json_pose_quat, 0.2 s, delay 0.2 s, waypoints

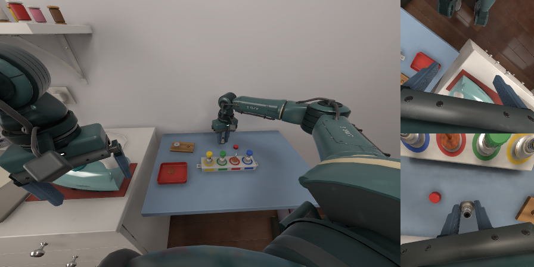R 501 -383 59, -1 0 -100, 11 99 0, 28. L 344 75 247, 0 0 -100, 0 100 0, 110. Base. Camera 106 -41 494, 70 -38 -61, -48 -88 0
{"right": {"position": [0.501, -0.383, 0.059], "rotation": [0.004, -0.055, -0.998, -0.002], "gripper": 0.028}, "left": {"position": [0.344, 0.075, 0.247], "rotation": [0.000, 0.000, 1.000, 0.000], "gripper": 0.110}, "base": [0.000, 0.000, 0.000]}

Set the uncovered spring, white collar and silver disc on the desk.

{"right": {"position": [0.505, -0.385, 0.015], "rotation": [0.001, -0.059, -0.998, 0.001], "gripper": 0.020}}
